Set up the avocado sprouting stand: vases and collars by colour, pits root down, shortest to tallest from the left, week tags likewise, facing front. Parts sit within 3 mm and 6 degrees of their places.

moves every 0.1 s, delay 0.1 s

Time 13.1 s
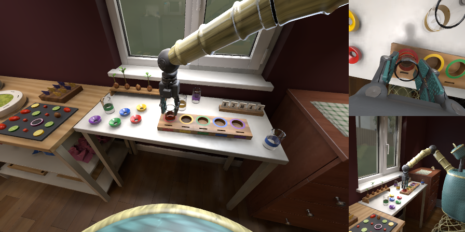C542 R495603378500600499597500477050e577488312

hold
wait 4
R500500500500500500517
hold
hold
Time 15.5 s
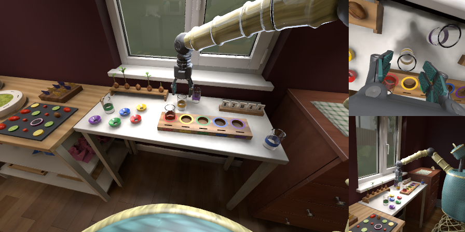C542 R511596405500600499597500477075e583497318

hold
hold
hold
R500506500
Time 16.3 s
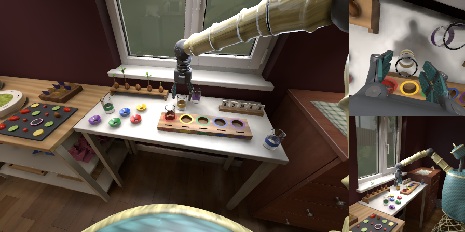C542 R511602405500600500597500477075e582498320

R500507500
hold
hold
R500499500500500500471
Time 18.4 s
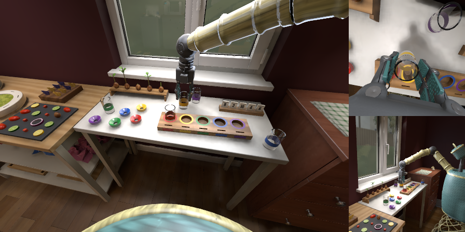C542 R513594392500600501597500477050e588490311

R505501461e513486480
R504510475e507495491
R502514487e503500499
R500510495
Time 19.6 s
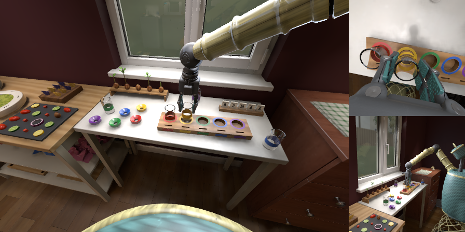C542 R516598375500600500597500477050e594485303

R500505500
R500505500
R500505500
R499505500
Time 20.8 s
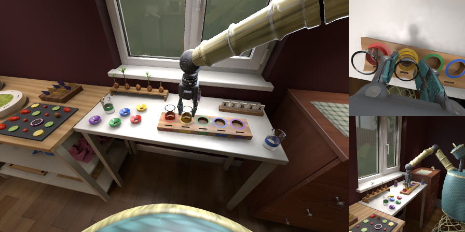C542 R516603375500600500597500477050e592486304

hold
hold
R500500500500500500517
hold
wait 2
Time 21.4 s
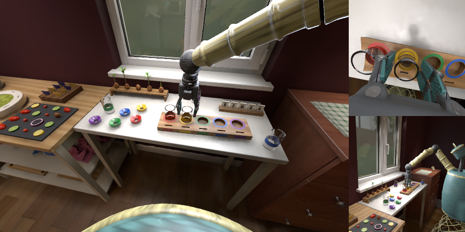C542 R516603375500600500597500477068e592486305

R500499500
R500491500
R499481500
R499468500e505491488
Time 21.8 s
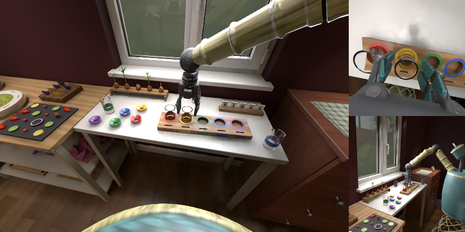C542 R516599375500600500597500477068e593484303

R500460500e506490485
R500463500e505491486
R500473500e503493491
R499486500e501496496
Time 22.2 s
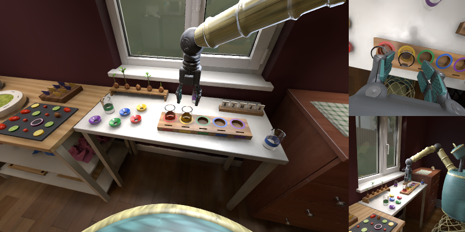C542 R516584375500600500597500477068e595480297

hold
hold
hold
B500500501
B500500509
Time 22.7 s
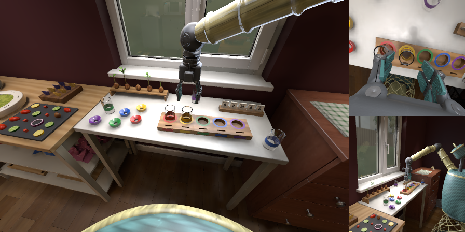C542 R516583375500600500597500477068e595480297

B500500526
R498500500 B500500543
B500500554
R498500500 B500500555
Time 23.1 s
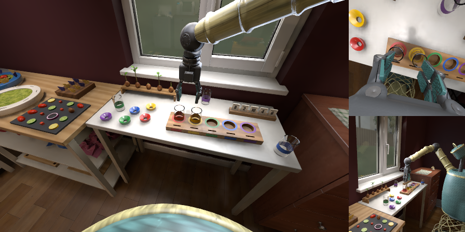C542 R515583375500600500597500477068e597480295

B500500548
B500500534
R501500500 B500500515
R502499500
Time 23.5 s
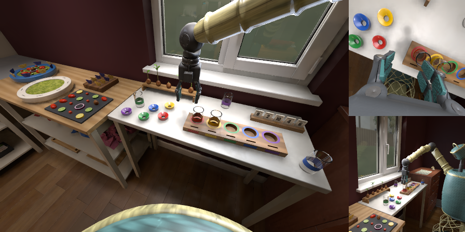C542 R515583375500600500597499477068e595480296

hold
hold
hold
hold
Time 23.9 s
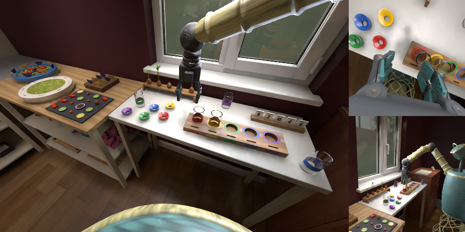C542 R516583375500600500597500477068e595480297

hold
R492500504
R482500510
R469502517
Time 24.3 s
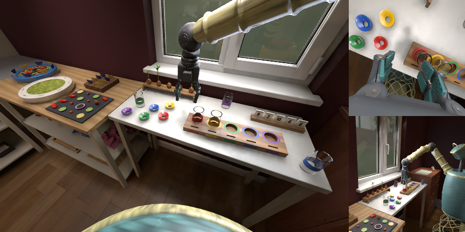C542 R513583376500600500597500477068e593480298

R460504522e467510524
R454505526e463514528
R453506527500500500507e459515527
R452506527e457516525
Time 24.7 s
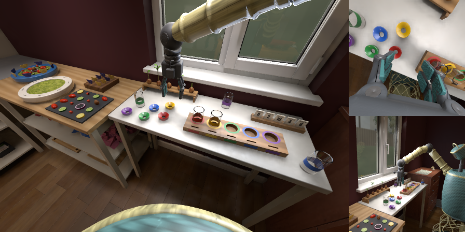C542 R496585386500600499597499477068e579484308

R451506527e457518524
R451506527501500501500e457519522
R451506527e456522521
R451506527e455525519
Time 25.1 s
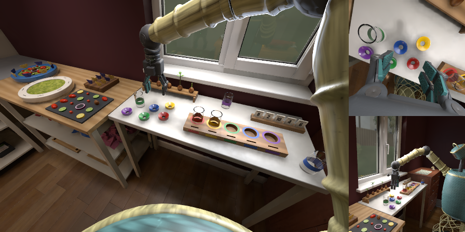C542 R472588400500600499597500477075e555495321

R452507527e454527518
R455510525e456529517
R460514522e461529515
R473517516e473523510
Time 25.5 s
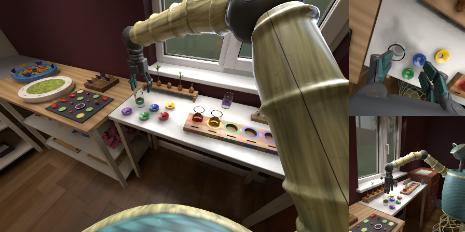C542 R455591409500600499597500477075e540504327

R485517509e485515506
R495510503e495507503
Re500501500
hold
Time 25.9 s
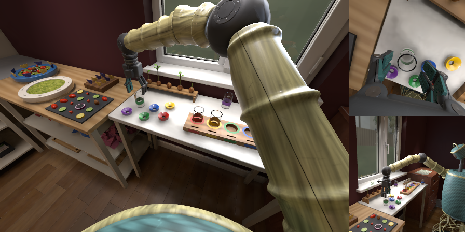C542 R449597413500600499597500477075e532512331

hold
R500507501
R500514502
R500517501
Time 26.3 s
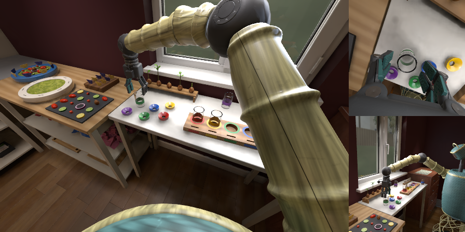C542 R449599413500600500597500477075e532513331

R500516500
R500512500
R500507500
R501503500
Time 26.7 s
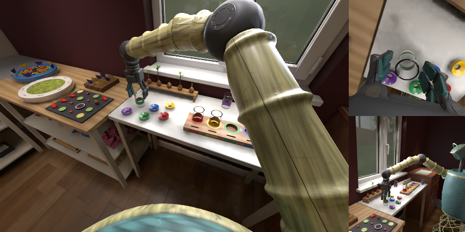C542 R449605414500600500597500477075e531515332

hold
hold
R500499500501500500471
hold
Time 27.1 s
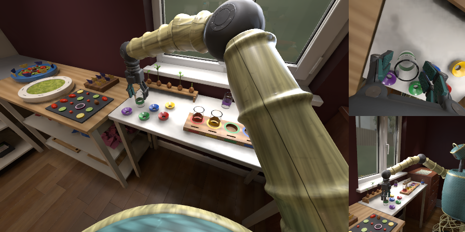C542 R449605414500600500597500477074e531515332

R500500500500500500500
hold
hold
R500501500500500500494
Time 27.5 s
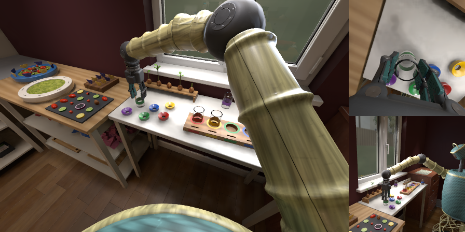C542 R449605414500600500597500477050e531515332

hold
hold
R502492499e505497499
R507483496e510490496
R521476490e521478491
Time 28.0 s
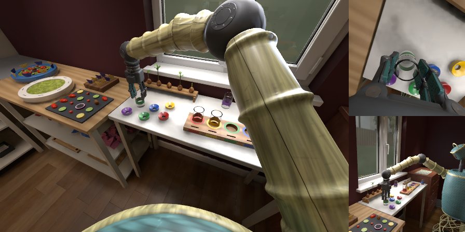C542 R449604413500600500597500477050e532514332

R533474484e533471487
R542475481e541468485
R546478479e544469483
R548480477e545472481
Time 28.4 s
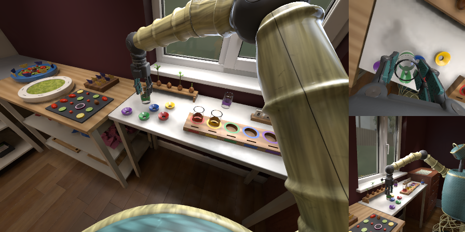C542 R464593406499600501597501477050e550499325

R549482477e545475479
R549483477e544477478
R549483477e544479477
R549484477e543481475
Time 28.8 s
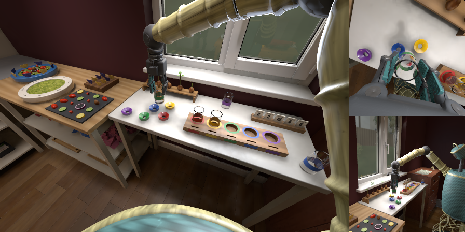C542 R483586397499600501597501477050e565491317

R550484477e543483474
R550484477e543485473
R550485478e542488472
R550487478e541490471
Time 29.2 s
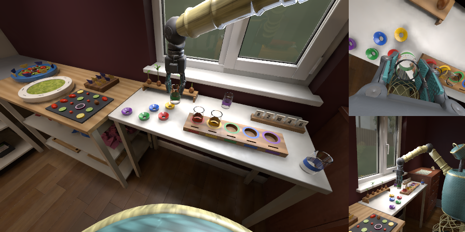C542 R507579386499600501597501477050e588482302

R550488477e541492470
R550488477e541494469
R551489477e541497468
R552492478e540499467
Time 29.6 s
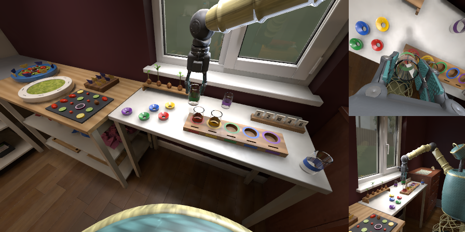C542 R526574378499600501597501477050e602480292

R552494478e539501467
R552499478e539505468
R551504479e538508470
R548514481e535511475
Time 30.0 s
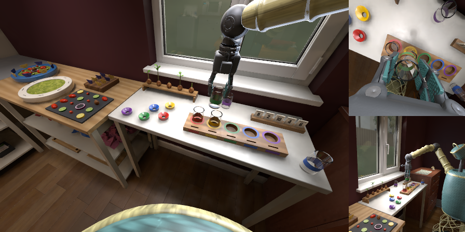C542 R551573367499600501597501477050e624481274

R542524484e530513481
R532536488e523514492
R521542493e515514501
R511538496e507511507
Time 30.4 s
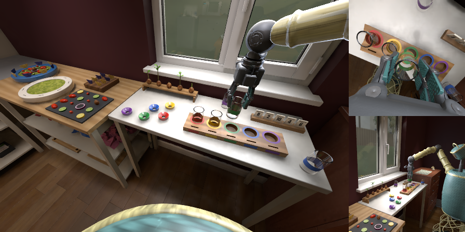C542 R566582361499600500597501477050e633486269

R504527498e503507508
R501513499
hold
R499499500
